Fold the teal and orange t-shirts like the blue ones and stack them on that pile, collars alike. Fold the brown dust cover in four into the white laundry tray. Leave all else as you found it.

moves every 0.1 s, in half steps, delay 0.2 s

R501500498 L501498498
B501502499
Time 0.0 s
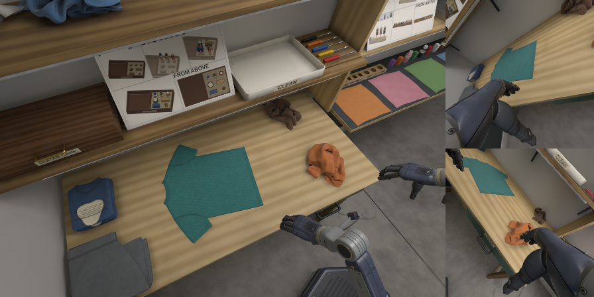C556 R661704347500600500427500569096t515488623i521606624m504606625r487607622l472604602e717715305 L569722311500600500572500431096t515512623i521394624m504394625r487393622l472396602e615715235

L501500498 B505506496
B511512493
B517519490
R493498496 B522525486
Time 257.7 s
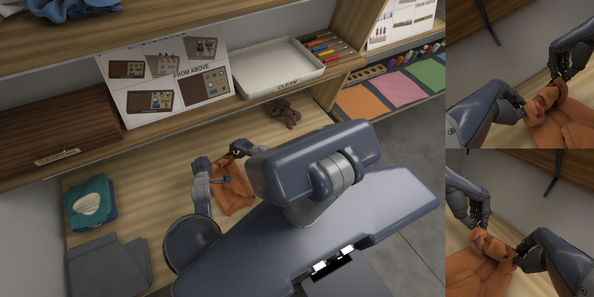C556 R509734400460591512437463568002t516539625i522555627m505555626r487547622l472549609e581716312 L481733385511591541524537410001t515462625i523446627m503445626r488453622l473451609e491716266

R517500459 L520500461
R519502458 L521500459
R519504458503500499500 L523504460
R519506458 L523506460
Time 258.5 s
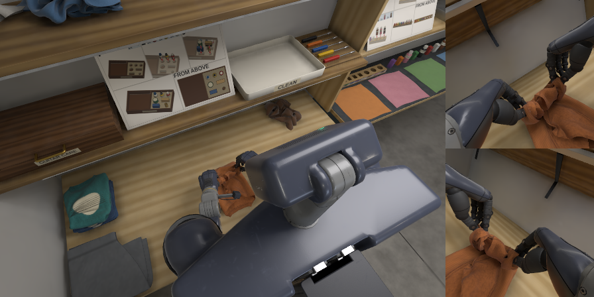C556 R517735384460591513437462568002t516539625i522555627m505555626r487547622l472549609e583710292 L490735369511591540524537410001t515462625i523446627m503445626r488453622l473451609e501709250

R519524465 L520524463496500498500e514474465
R519526465497500496500 L519526465496500500500e513476468
R518528466497500496500 L518528466496500500500
R516528470497500496500 L516528470496500498500
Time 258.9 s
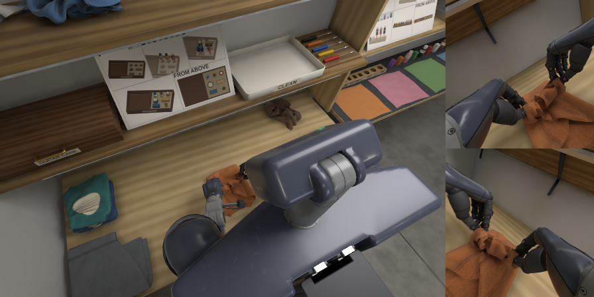C556 R521740376461591511436465568002t516539625i522555627m505555626r487547622l472549609e584704283 L494740361512592538524534409001t515462625i523446627m503445626r488453622l473451609e505703242

R513530473497500496500 L513530473496500498500
R511528476497500496500 L511528476496500498500
R508522482496500498500 L508522482
R507516490 L506516487497500501500
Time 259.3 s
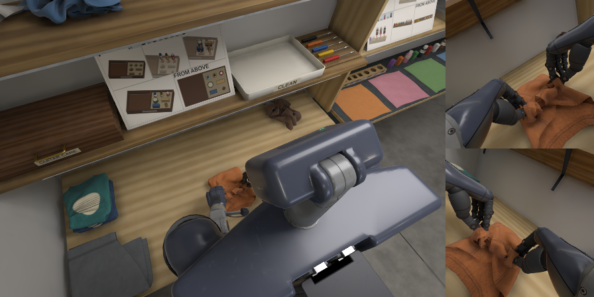C556 R524746369464593509435468569002t516539625i522555627m505555626r487547622l472549609e586699277 L497746355512593535525532408001t515462625i523446627m503445626r488453622l473451609e507699236

hold
R501502498
L500500500
hold
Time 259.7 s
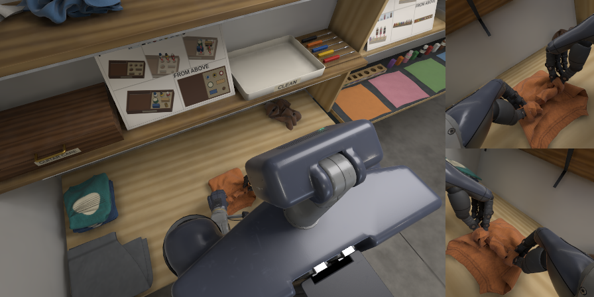C556 R525749368464593508435469569002t516539625i522555627m505555626r487547622l472549609e588698276 L499749353512593534525530408001t515462625i523446627m503445626r488453622l473451609e508697235

hold
hold
R500500500
R499502502
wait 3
R501500498499500497500t503535482i497478490m499490495r500502500l499502500 L501500498498500499500t502483493i497511495m501505497r500497500l499498500
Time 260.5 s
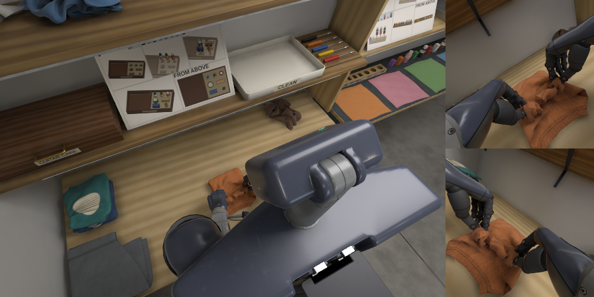C556 R525749368464593508435469569002t516539625i522555627m505555626r487547622l472549609e588698276 L498749353512593534525530408001t515462625i523446627m503445626r488453622l473451609e508698235

R502500496497500496500t501514493i499494496m499502498r500508500l497510501 L504502495t501497497i498499499m501495499r499489501l498489501
R503500493496500498500t499489500i499512500m499515500r498526502l499521501 L505502494496500498500t501512499i499485500m500485499r499479501l498477501
R506500492495500496500t499479500i499517499m500518499r499527501l501522500 L506502492495500497500t501518500i499480499m500487499r500479500l501476500
R508500488494500495500t499477500i499518498m500516500r501517499l502514499 L507502490492500498500t500519501i499483499m500486500
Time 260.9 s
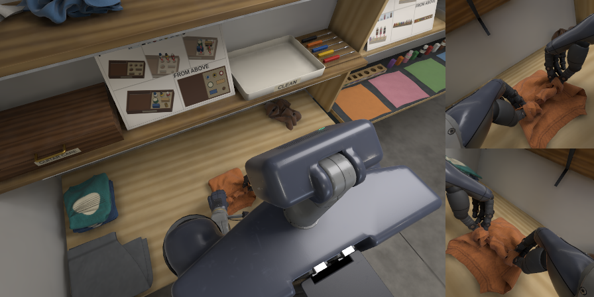C556 R525749367465593507435470570002t516539625i522556627m504556626r487550622l471552610e587698276 L499749352513593533525530408003t514463624i522445626m504444626r487449622l472448610e508697235

R507500486494500495500t499487500i499510499m500507500l502508499 L509502486492500498500t500510500r501491499
R508500484494500495500t500497500l501504499 L510500483492500498500t500503500i500498500
R508500482494500495500i500500501 L511500481493500497500m500499500
R510500478494500495500i500499500 L512500479491500496500
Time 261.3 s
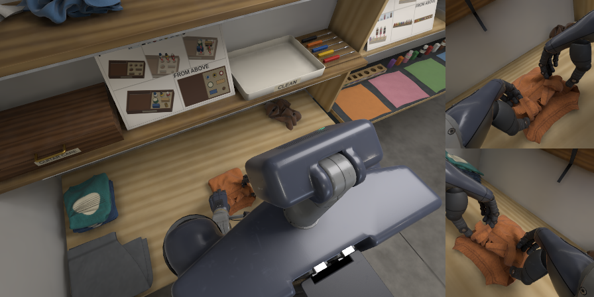C556 R527750364469595503434476571043t515518624i521575625m504575625r488575622l472575610e586697274 L501750349514595528525524406041t515481624i520425625m504426625r488427622l473424610e510696235

R513500477494500493500t500501500l500501500 L512500479492500498500
R513500477494500493500 L512500479492500498500
R511498481494500495500 L509500480492500498500
R510494483492500494500 L508494482492500498500
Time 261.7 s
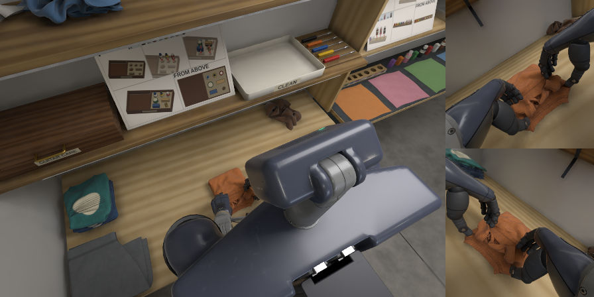C556 R530750360474596499433483572041t515519624i521574625m504575625r488575622l473577609e586694272 L503750344516596522526517405041t515481624i521426626m504425625r488425622l473424610e512694233

R509490485494500495500 L508486484492500498500
R508482488494498495500 L504480486493500497500
R508478493494498495500e487498494 L500478491493500497500
R505476498497500496500 L500478496
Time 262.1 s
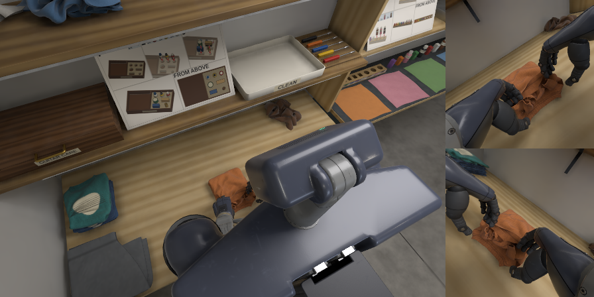C556 R532748356477597494432489573041t515519624i521574625m504575625r488575622l473577609e585692269 L505748341517597516526511404040t515481624i521426626m504426625r488425622l473424610e515691231

R502478501497500496500 L497478501497500501500
R500478504 L496478503497500501500
R498476508498500499500 L496478505496500498500
R498478510498500499500 L494478508
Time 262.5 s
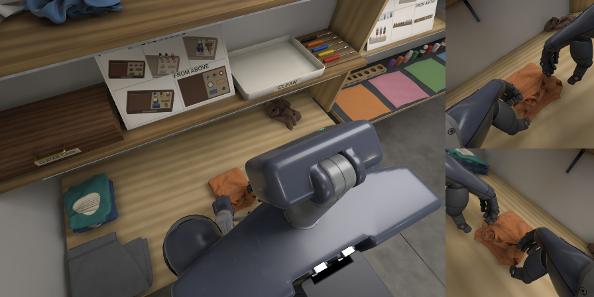C556 R533743355480598491432493573041t515519624i521574625m504575625r488575622l473577609e583692269 L505743340518597513526508404040t515481624i521426626m504426625r488425622l473424610e516690231

R495480511498500499500 L492480507498500499500
R496484509499500497500 L492484507
R497488507 L495490506
L498494504
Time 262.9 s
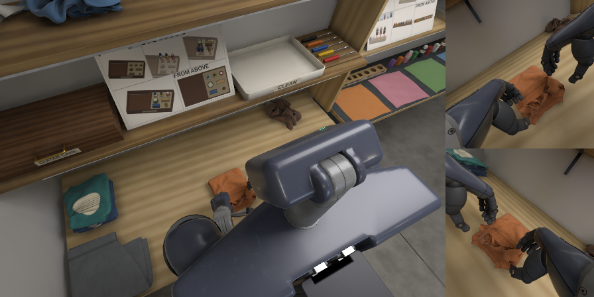C556 R532738357481598490432494573041t515519624i521574625m504575625r488575622l473577609e582694271 L504738341519598511526506404040t515481624i521426626m504426625r488425622l473424610e516692234

R501498503
hold
hold
hold
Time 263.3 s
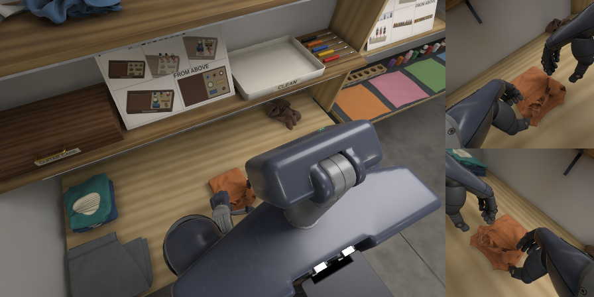C556 R532737358482598490432495573041t515519624i521574625m504575625r488575622l473577609e581696272 L503737342519598511526506404040t515481624i521426626m504426625r488425622l473424610e516693235

hold
L499500502
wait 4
Re517504506
Re531506510
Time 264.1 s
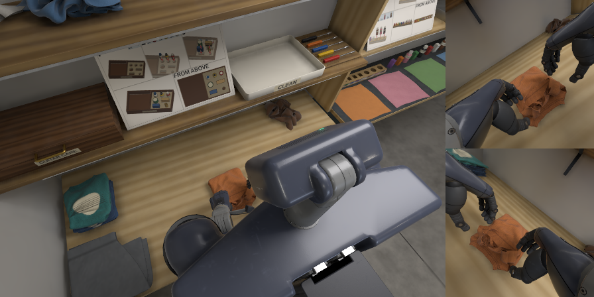C556 R532737358482598490432495573041t515519624i521574625m504575625r488575622l473577609e581696272 L503737342519598511526506404040t515481624i521426626m504426625r488425622l473424610e515694235

Re532508511 L500500500
R494500508 L496500509497500501500
R485500517498502499500 L490500522
R478500529498504499500 L482502534498498499500
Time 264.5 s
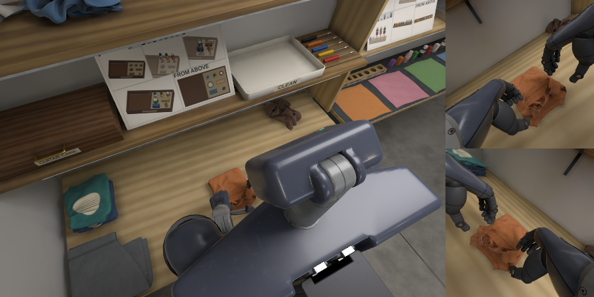C556 R532737358482598490432495573041t515519624i521574625m504575625r488575622l473577609e586697274 L503737342519598511526506404040t515481624i521426626m504426625r488425622l473424610e515694235

R471500539499504497500 L477502544498496499500
R466500548499504497500 L473502554496494500500
R464502554499506497500 L473500558495494502500
R466504555500506496500 L473502558496494503500
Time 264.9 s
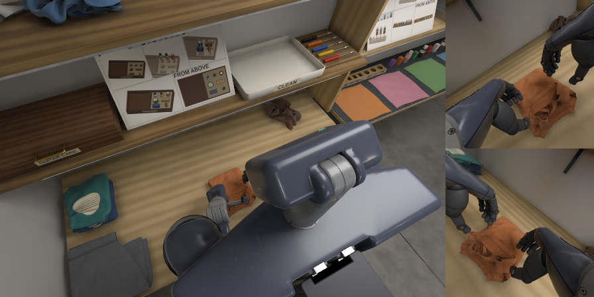C556 R528737364483598489433496574041t515519624i521574625m504575625r488575622l473577609e584704282 L499738349519598510528504404040t515481624i521426626m504426625r488425622l473424610e513702244

R467502551500506496500 L471502557497496501500
R470502550499506497500 L473502554497496501500
R473504549499504497500 L474504552497494501500
R478512547 L478512547497496501500
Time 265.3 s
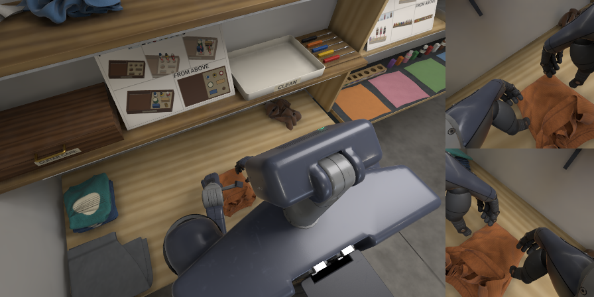C556 R519738377485598489437499577041t515519624i521574625m504575625r488575622l473577609e583713300 L492738363517598506532501405040t515481624i521426626m504426625r488425622l473424610e503712260

R481520540500502500500 L481520540
R486522529 L486522529
R491518520 L491518520
R496510509 L495510511
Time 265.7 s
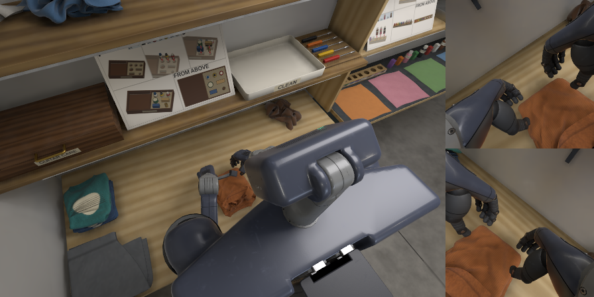C556 R514742388486598488438501579041t515519624i521574625m504575625r488575622l473577609e582717314 L487742373516599505534499406040t515481624i521426626m504426625r488425622l473424610e489717271

hold
hold
hold
hold
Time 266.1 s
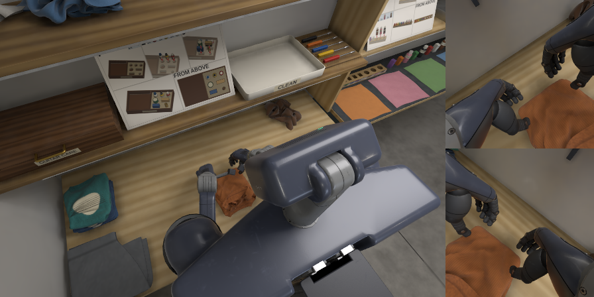C556 R513744390486598489438500579041t515519624i521574625m504575625r488575622l473577609e582717317 L486744376516599505534499406040t515481624i521426626m504426625r488425622l473424610e486717273

L501498498
hold
L503498499
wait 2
R501504498 L499504497
R501512498 L499512497
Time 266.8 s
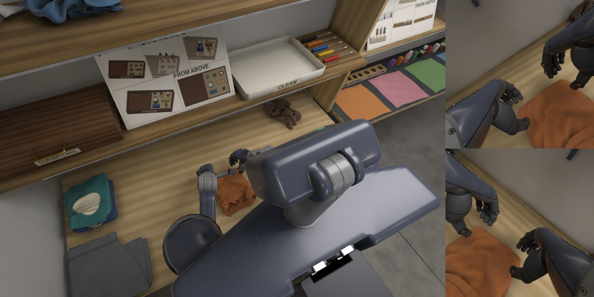C556 R513744390486598489438500579041t515519624i521574625m504575625r488575622l473577609e582717316 L487744376516599505534499406040t515481624i521426626m504426625r488425622l473424610e486717273

R501520498 L501518498
R500524500 L498524499
R500528500 L498528499
R499530502 L498532499
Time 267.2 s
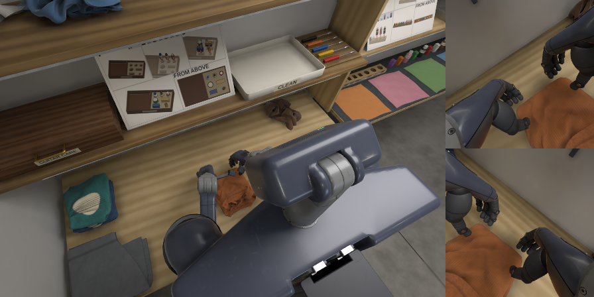C556 R513747390486598489438500579041t515519624i521574625m504575625r488575622l473577609e582717315 L486747376516599505534499406040t515481624i521426626m504426625r488425622l473424610e487717273

R500528500 L498530499
R500526500 L498526499
R500520500 L500518500
R501514498 L500514500
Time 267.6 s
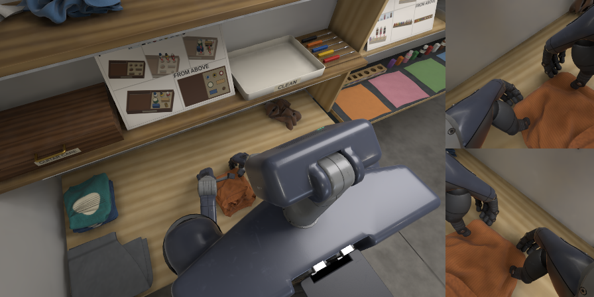C556 R513753390486598489438500579041t515519624i521574625m504575625r488575622l473577609e582717314 L486754376516599505534499406040t515481624i521426626m504426625r488425622l473424610e489717271

R501508498 Lt500499500
hold
hold
Ri501500500 L501502498
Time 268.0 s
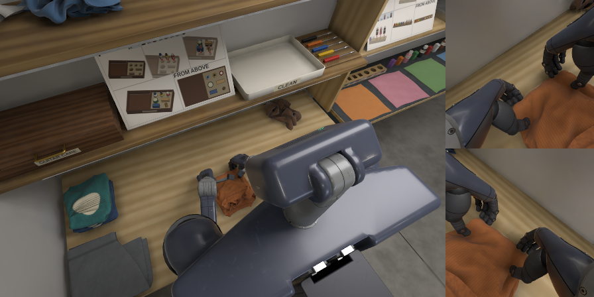C556 R513756390486598489438500579040t515520624i521574625m504575625r488575622l473577609e582717314 L486756376516599505534499406041t515481624i521426626m504426625r488425622l473424610e490717271

Rt499499500
hold
R501504498 L501502498
L501504498t499498500
hold
Ri499500500 L501504498
R501504498 L501506498
hold
R501506498t498499500
Ri500501500
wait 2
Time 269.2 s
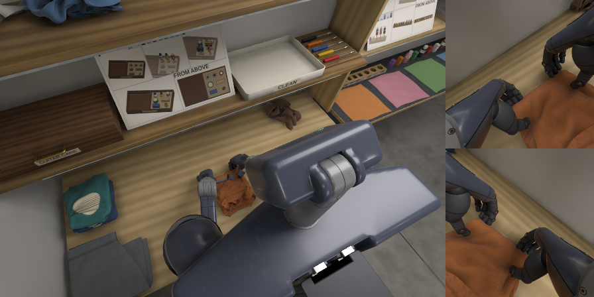C556 R513756390486598489438500579040t515519624i521574625m504575625r488575622l473577609e582717314 L486756376517598505534499406040t515481624i521426626m504426625r488425622l473424610e490717271

hold
R502504496t499504500i500496500m500495500r500495500l500495500 Lt499494500i500506500m500505500r500505500l500503500
Rt500504500 L502504496
R503506495t500504500i500496500m500495500r500495500l500495500 L503504495502500501500i500506500m500505500r500505500l500503500
R503504495t500504500i500496500m500495500r500495500l500495500 L503506495t500494500i500506500m500505500r500505500l500503500
R504504495i500496500m500495500r500495500l500495500 L503506495t500494500i500506500m500505500r500505500l500504500
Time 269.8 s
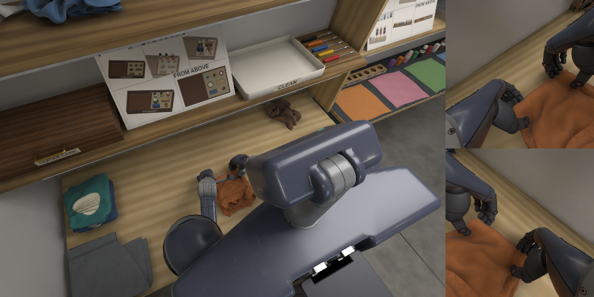C556 R513756390486598489438500579035t515521624i521571625m504571625r488570622l473572609e582717314 L486756376517598505534499406033t515479625i521431626m504430625r488429622l473426610e490717271

R504506495t499504500i500496500m500494500r500495500l500495500 L503506495t500494500i500507500m500505500r500505500l500504500
R503506495t499504500i500496500m500494499r500495500l500495500 L503506495t500493500i500507500m500506500r500505500l500505500
R503504495t499504500i500496500m500494499r500495500l500495500 L503506495t500492499i500507499m500506499r500505500l500505500
R503506495t499504500i500495500m500494499r500495500l500495500 L503506495t500492499i500508499m500506499r500505500l500506499
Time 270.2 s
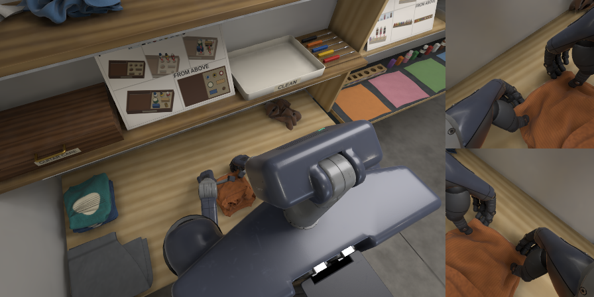C556 R514756389486598489438500579026t516525624i521567625m504565626r488564622l472566609e582717313 L486756375516598506534500406024t515475625i521437626m504435626r488436622l472431610e491717270

R504506495t500504500i500495500m500495500r500495500l500495500 L503504495t500497499i500508499m500506499r500505500l500506499
R505506494t500505500i500495500m500495500r500495500l500495500 L503504495m500505500r500505500l500506500
Rt500505500i500494500m500495500r500495500l500495500 L503506495i500508499m500505500r500505500
R504506495t499505500i500494500m500494500r500495500l500495500 L503506495i500507499m500506500r500505500l500505500
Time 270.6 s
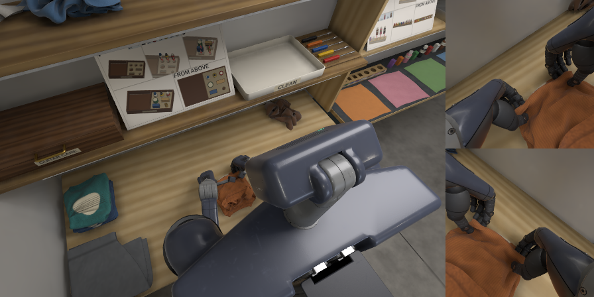C556 R514756388486598489438500579018t516529624i521562626m504560626r488558622l472560609e582716311 L487756374516598506534500406015t515472625i521444626m504441625r488442622l472438609e493716269

R505506494t499506500i500493499m500493499r500494500l500495500 L502506492i500508498m500507499r500505500l500506500
R505506494t499501499i500492499m500492498r500494500l500495500 L502506490m500507499r500505500l500506500
Ri500492499m500497498r500494499l501495500 L503506493i499504499m500508499r500506500l501505500
Ri500492499 Li499502500m500508499l501505500
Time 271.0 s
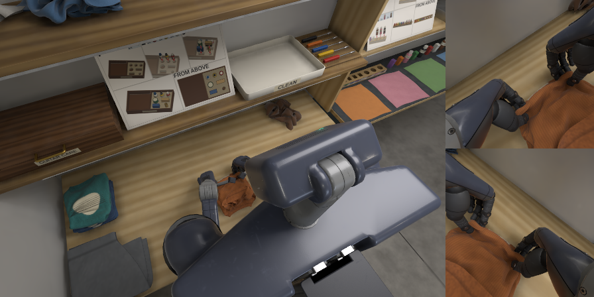C556 R515756388486598489438500579012t516531625i521558626m503557627r487552622l472553609e582716310 L487756373516598506534500406011t516473625i522448626m504445626r488448622l472445609e494716268

Ri500492499 Lt500487497i499507497m501505497
Rt499504500i499496499m501497499r500499500 Lt501472491i498515494m501508495
R503506495t501519495i498489496m501493498 Lt503460483i498520490m501511493
Rt503533487i498483492m501489495 Lt504460482i498520490m501512494
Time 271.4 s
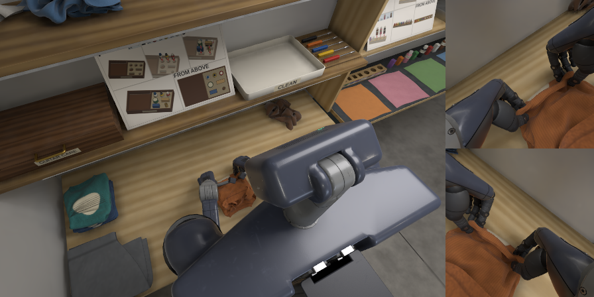C556 R515756388486598489438500579011t516528624i522552626m503556626r487548622l473549609e582716310 L487756373516598506534500406007t516472625i521452625m504449626r488453622l473451609e494716268

Rt504540481i498478489m501487494
Ri499478489 Lt505462482i498522488m502513493
R504508497m500488494 L502506496m501514493
Lt504462482
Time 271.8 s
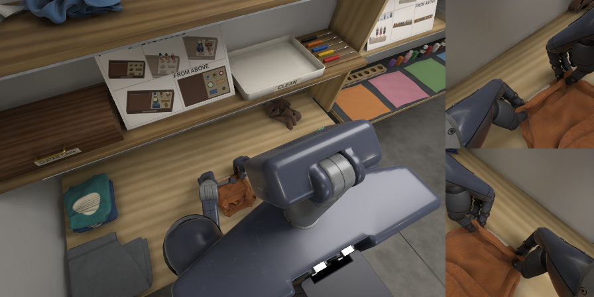C556 R515756388486598489438500579003t516535624i521552626m505553626r487548622l473549609e582716310 L487756373516598506534500406003t516468624i522450625m505448626r488453622l473451609e494716268

Rt504535483i498475489 Li497523488
Rt504536482i498475488m502487494 Lm504514493
Rm503487494 Lt504462481
Rt504537482i497475488 Li497524488
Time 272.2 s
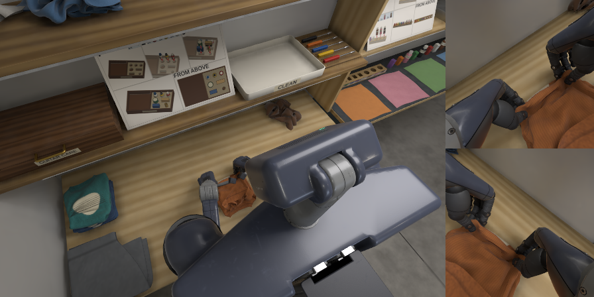C556 R515756388486598489438500579003t516535623i521552626m502553626r487547622l473549609e582716310 L487756373516598506534501406002t516467624i521449626m501449626r488453622l473451609e494716268

Rm504487494
hold
hold
Rm497486493
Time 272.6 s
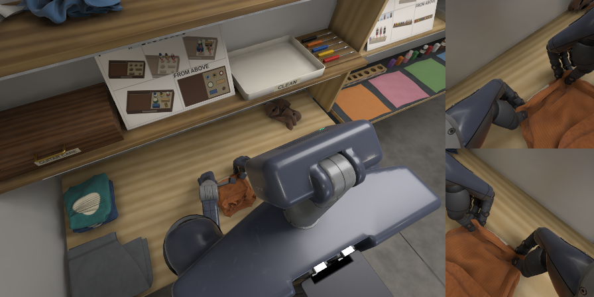C556 R515756388486598489438500579003t518536624i522553626m507553627r487547622l473549609e582716310 L487756373516598506534501406002t516467624i521450626m503449627r488453622l473451609e494716268

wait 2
Re510498502
hold
Re511500505
hold
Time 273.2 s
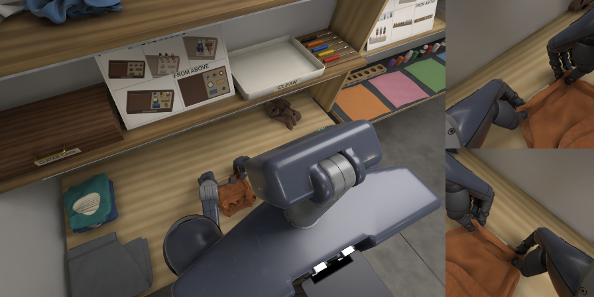C556 R515756388486598489439500579003t518536624i522553626m508553627r487547622l473549609e583716310 L487756373516598506534501406002t516467624i521450626m503449627r488453622l473451609e494716268

R501502494500498500500e511500501 L502500496500500500500
R504492491504498502500e512498493 L503490493502498501500
R504478486505500503500 L505476489505498503500
R508462484508500506500 L506460487509498504500t504461481m502515492
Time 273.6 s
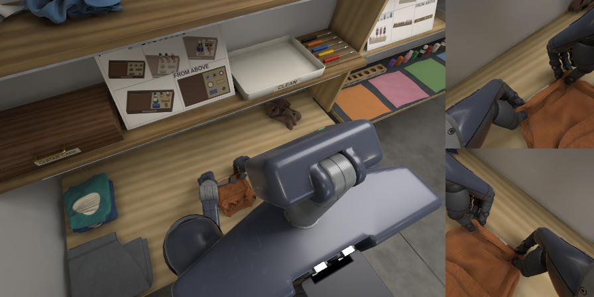C556 R515756387486598489438499579003t518536624i522553626m508554627r487547622l473549609e585716311 L487756373516598507534501406002t516467624i521450626m503449627r488453622l473451609e495716267

R507448481512498508500 L506450487514496504500
R505442480512498508500 L506444487514496504500
R501440483511496510500 L504440486514496507500
R500440485513494510500 L503438488514498507500
